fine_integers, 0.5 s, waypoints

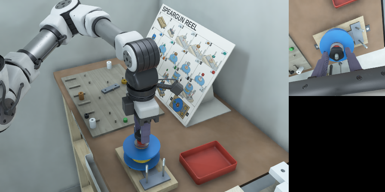R 536 -196 987, 0 0 -100, -33 -94 0, 41. Base. Camera 191 -638 1503, 51 64 -58, 78 -62 0
53615,-19633,98681,-30956,5273,-8,4070,0,0,0

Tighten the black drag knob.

53628,-19580,98798,-28762,-12555,-4,4070,3,33,-1
